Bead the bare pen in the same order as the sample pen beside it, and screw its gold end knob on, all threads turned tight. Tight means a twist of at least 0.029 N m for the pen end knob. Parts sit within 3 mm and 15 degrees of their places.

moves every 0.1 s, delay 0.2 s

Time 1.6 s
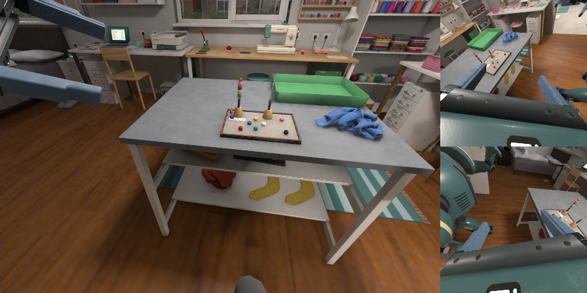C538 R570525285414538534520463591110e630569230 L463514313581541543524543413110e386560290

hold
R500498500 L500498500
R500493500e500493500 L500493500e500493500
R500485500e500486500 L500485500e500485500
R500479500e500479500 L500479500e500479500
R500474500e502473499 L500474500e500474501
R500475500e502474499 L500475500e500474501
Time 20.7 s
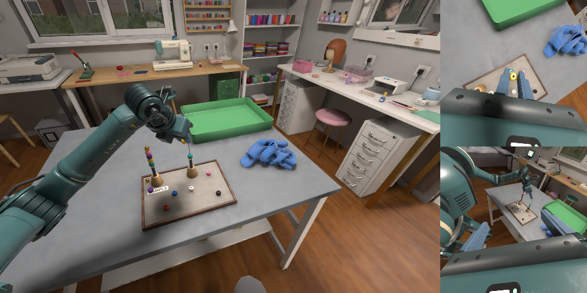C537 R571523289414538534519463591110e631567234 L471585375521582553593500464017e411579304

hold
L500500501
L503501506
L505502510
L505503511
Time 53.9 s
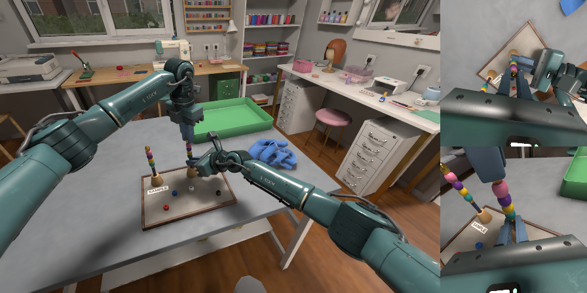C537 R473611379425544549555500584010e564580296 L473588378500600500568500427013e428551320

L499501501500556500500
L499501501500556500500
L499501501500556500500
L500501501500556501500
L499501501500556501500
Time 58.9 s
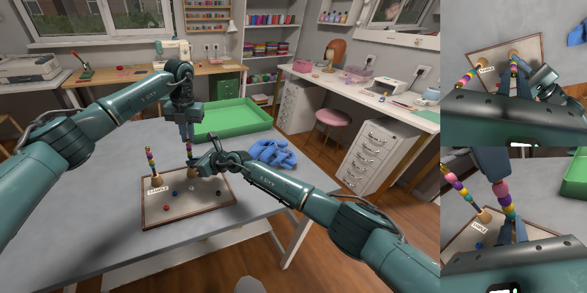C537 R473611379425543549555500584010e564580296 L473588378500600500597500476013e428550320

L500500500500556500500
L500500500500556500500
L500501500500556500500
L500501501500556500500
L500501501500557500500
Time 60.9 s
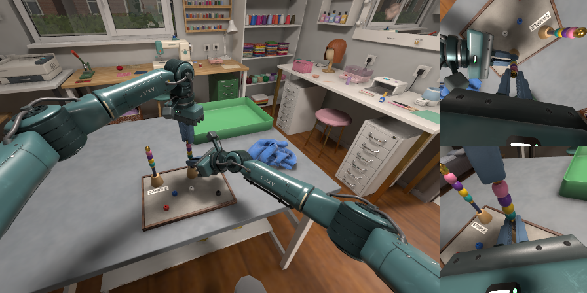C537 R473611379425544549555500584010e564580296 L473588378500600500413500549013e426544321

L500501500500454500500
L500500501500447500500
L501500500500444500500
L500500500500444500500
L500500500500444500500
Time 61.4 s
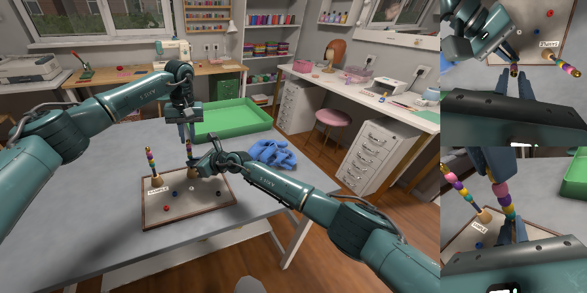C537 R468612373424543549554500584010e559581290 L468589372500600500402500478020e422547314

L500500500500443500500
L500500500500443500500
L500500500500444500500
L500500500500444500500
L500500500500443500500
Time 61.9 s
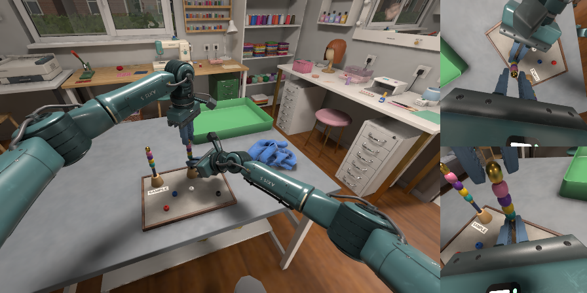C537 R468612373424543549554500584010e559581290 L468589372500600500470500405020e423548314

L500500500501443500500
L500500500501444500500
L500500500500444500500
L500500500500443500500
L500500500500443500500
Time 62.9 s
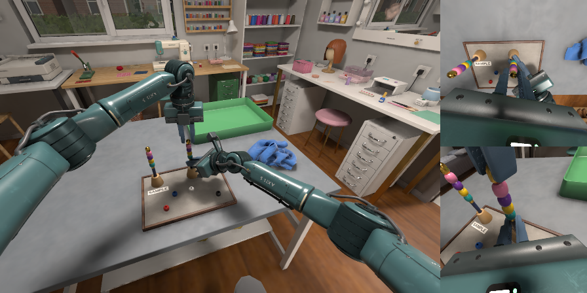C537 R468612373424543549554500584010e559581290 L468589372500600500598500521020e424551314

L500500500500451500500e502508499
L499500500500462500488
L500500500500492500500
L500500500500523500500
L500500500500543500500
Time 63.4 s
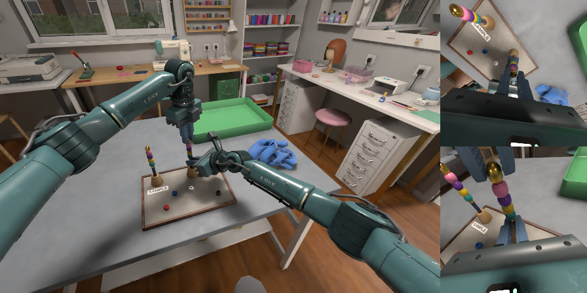C537 R473611379425543549555500584010e564580296 L473588378500600500552500586014e429552320

L500500500500552500500
L500500500500556500495
L500500500500557500500
L500500500500557500500
L500500501500556500500
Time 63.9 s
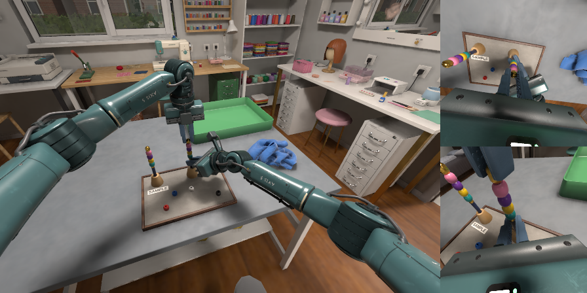C537 R473611379425543549555500584010e564580296 L473588378500600500600500507014e428550320

L500500501500556501500
L500500500500556501500
L500500500500557500500
L500500500500557500500
L500500500500556500500
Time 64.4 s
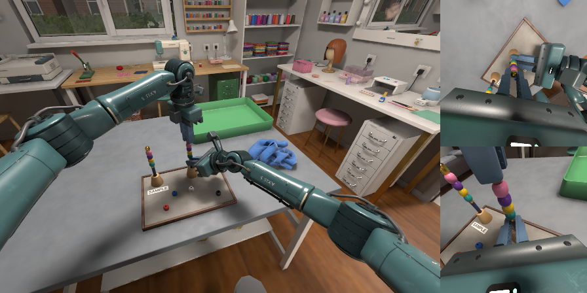C537 R473611379425543549555500584010e564580296 L473588378500600500564500424014e428548321

L500500500500556500500
L500500500500557500500
L500500501500557500500
L500500501500556500500
L500500501500556500500
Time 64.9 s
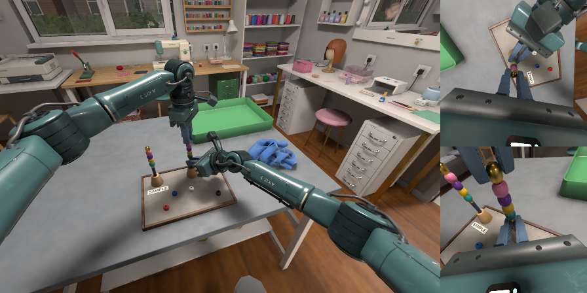C537 R473611379425543549555500584010e564580296 L473588378500600500466500406014e427546320

L500500500500557500500
L500500500500557500500
L500500500500557500500
L500500500500555501500
L500500501500549501500
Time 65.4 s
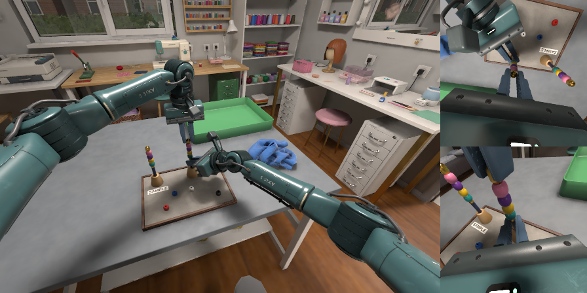C537 R473611379425544549555500584010e564580296 L473588378500600500402500482014e426545320

L500500501500540500500
L500500500500523500500
hold
hold
L500500501500500500500
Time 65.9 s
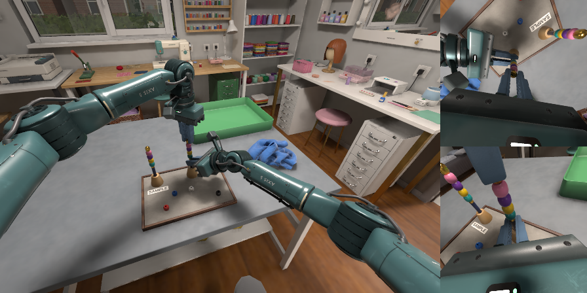C537 R473611379425543549555500584010e564580296 L473588378500600500412500548014e426544321

hold
hold
L500500500501485500510
L500500500501468500506e501505501
L500500500500455500500
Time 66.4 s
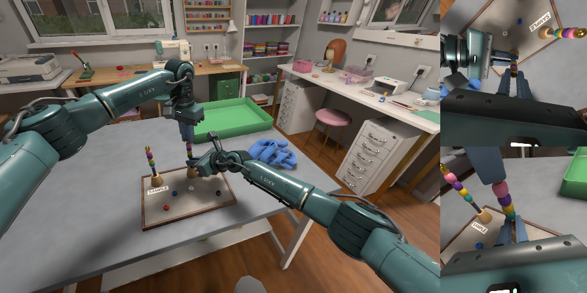C537 R473611379425544549555500584010e564580296 L473588378500600500411500546014e427544321

L500501500500448500500
L500500500500444500500
L500500500500444500500
L500500500500444500500
L500500500500443500500
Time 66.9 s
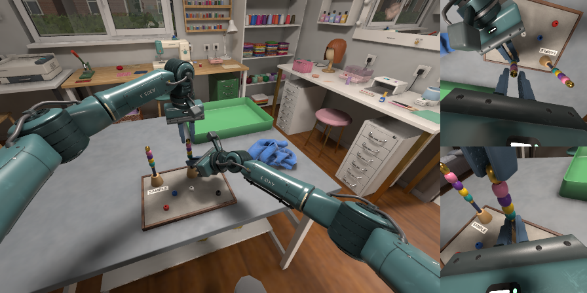C537 R473611379425543549555500584010e564580296 L473588378500600500409500460020e427545321

L500500500500443500500
L500501500501443500500
L500501500501444500500
L500500500500444500500
L500499500500443500500
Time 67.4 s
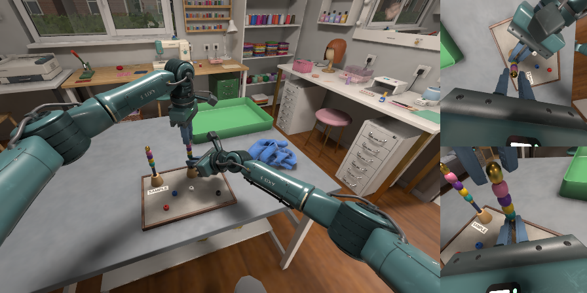C537 R473611379425543549555500584010e564580296 L473588378500600500489500401020e427547321

L500500500500443500500
L500500500500444500500
L500500501500444500500
L500500501501444500500
L500500500501444500500
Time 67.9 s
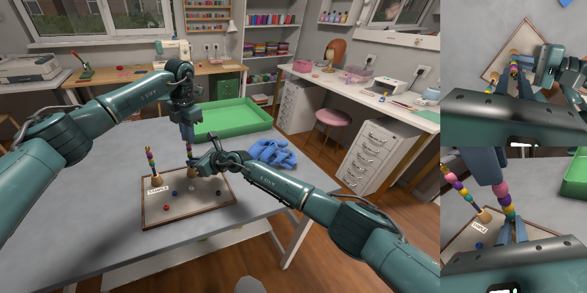C537 R473611379425543549555500584010e564580296 L473588378500600500580500440020e427548321

L500500499500443500500e502506500
L500500500500443500500
L501501500500444500500
L500500500500445500500
L500500500500451500500
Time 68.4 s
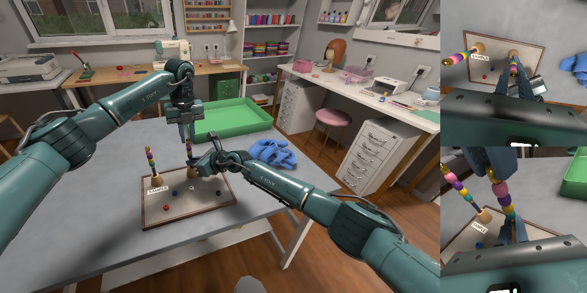C537 R473611379425543549555500584010e564580296 L473588378500600500592500539020e428550320

L500500500500463500489
L500500500500493500500
L500500500500523500500
L500500501500543500500
L500500501500552500500
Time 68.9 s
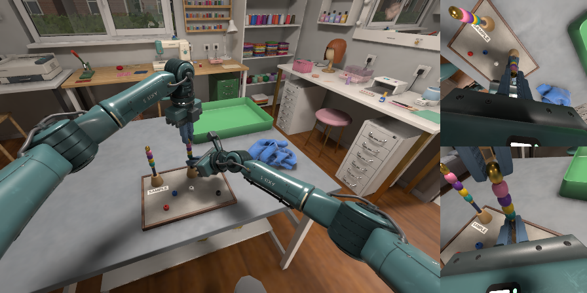C537 R473611379425543549555500584010e564580296 L473588378500600500560501580014e429551320

L500500500500556500495
L500500500500557500500
L501500500500557500500
L500500500500556500500
L500500500500556500500
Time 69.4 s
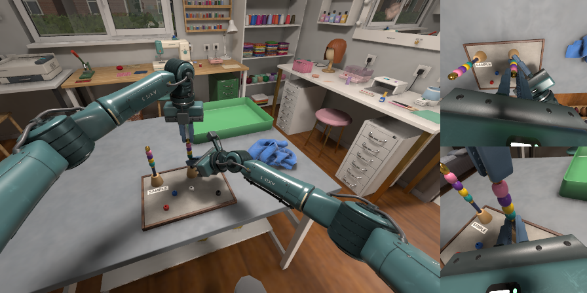C537 R473611379425543549555500584010e564580296 L473588378500600500599500485013e428549321

L500500500500557500500
L500500500500557500500
L500500501500556500500e500499500
L500500501500556500500
L500500500500557500500
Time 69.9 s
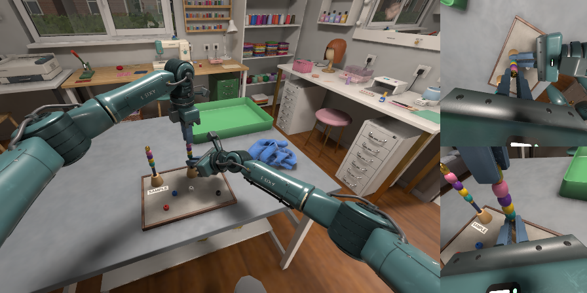C537 R473611379425543549555500584010e564580296 L473588378500600500546500411013e427547320

L500500500500557500500
L500500500500556500500
L500500501500556500500
L500500501500557500500
L500500501500557501500
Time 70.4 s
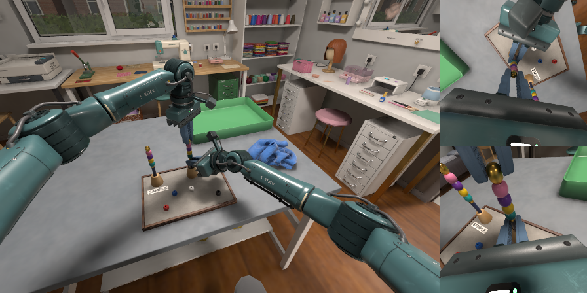C537 R473611379425543549555500584010e564580296 L473588378500600500447500415013e427546320

L500500500500556500500
L500500500500556500500
L500500500500555500500
L500500500500549500500
L500500500500540500500
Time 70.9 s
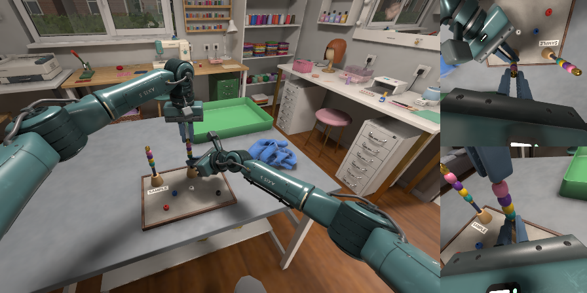C537 R473611379425544549555500584010e564580296 L473588378500600500400500503013e426544321

L500500500500523500500
L500500501500508500500
hold
hold
L500500500501484500510
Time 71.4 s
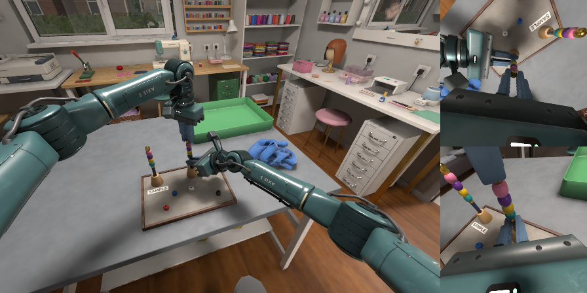C537 R473611379425544549555500584010e564580296 L473588378500600500413500549013e426544321

L500500500501468500506
L500500500500455500500
L500500500500448500500
L500500500500444500500
L500500500500443500500e502507500
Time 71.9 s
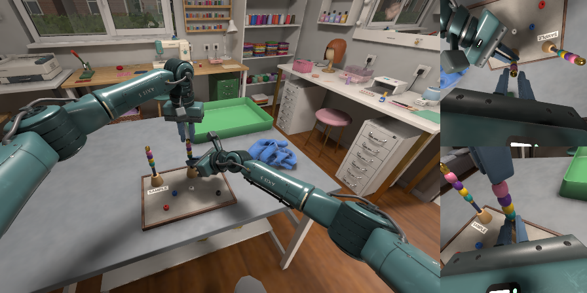C537 R473611379425543550555500584010e564580296 L473588378500600500400500500019e426544320

L500501500500443500500
L501501500500444500500
L500500500500444500500
L500500500500444500500
L500500500500443500500
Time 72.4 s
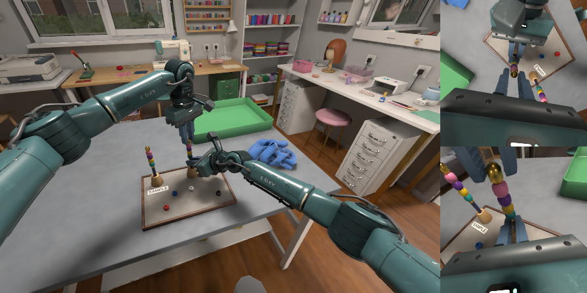C537 R473611379425543549555500584010e564580296 L473588378500600500449500414019e427547321

L500500500500443500500
L500500500500444500500
L500500500501444500500
L500500501501444500500
L500500501500443500500
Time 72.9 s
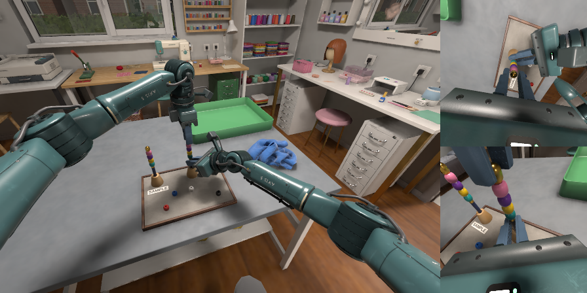C537 R473611379425543549555500584010e564580296 L473588378500600500549500413019e427548321

L500500500500443500500
L500500499500444500500
L500500500500444500500
L500500500500444500500
L501500500500443500500
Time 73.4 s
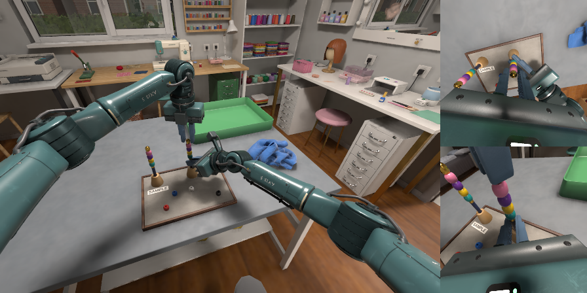C537 R473611379425543549555500584010e564580296 L473588378500600500600500509019e428550321

L500500500500444500500
L500500500500451500500
L500500500500464500489
L500500500500493500500
L500500501501522500500
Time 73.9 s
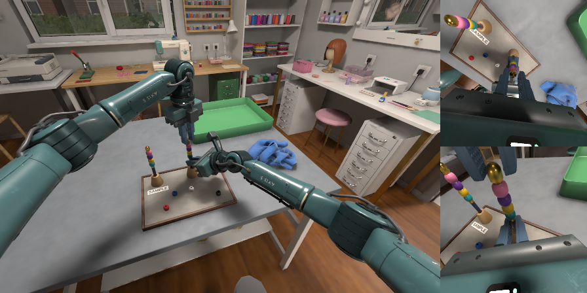C537 R473611379425543549555500584010e564580296 L473588378500600500558500581019e429551320

L500500501500543500500
L500500500500553500500
L500500500500556500495
L500500500500556500500
L500500500500556500500
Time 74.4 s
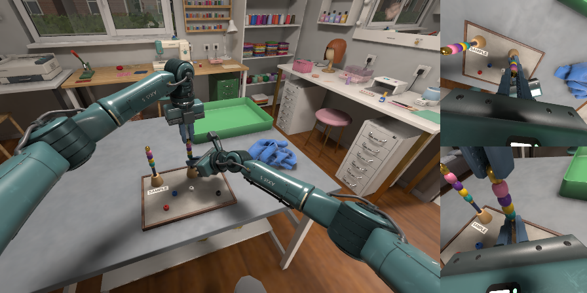C537 R473611379425544549555500584010e564580296 L473588378500600500593500536013e428550320

L500500500500557500500e501500501
L500500500500557500500
L500500500500556500500
L500500500500556500500
L500500501500556500500
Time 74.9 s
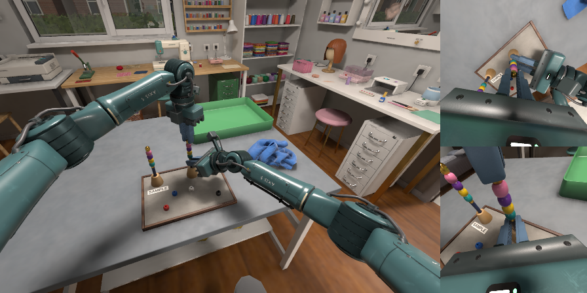C537 R473611379425543549555500584010e564580296 L473588378500600500571500430013e427548320

L500500501500557500500
L500500501500557500500
L500500500500556500500
L500500500500556500500
L500500500500557500500
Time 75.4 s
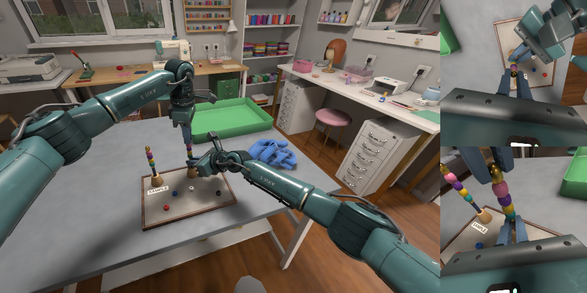C537 R473611379425544549555500584010e564580296 L473588378500600500485500401013e427547321

L500500500500557500500
L500500500500556500500
L500500501500556500500
L500500501500557500500
L500500500500555500500
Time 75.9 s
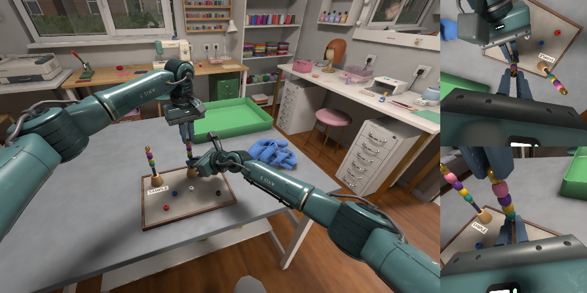C537 R473611379425543549555500584010e564580296 L473588378500600500407500463013e427545321

L500500500500549500500
L500500500500539500500
L500500500500523500500
hold
hold
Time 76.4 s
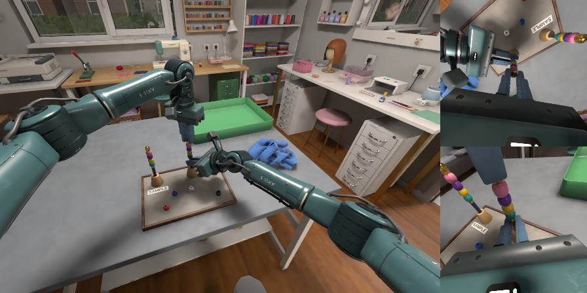C537 R473611379425544549555500584010e564580296 L473588378500600500412500548013e426544320

hold
L500500501500485500510
L500500501500469500507
L501500500500456500500
L500500500500448500500
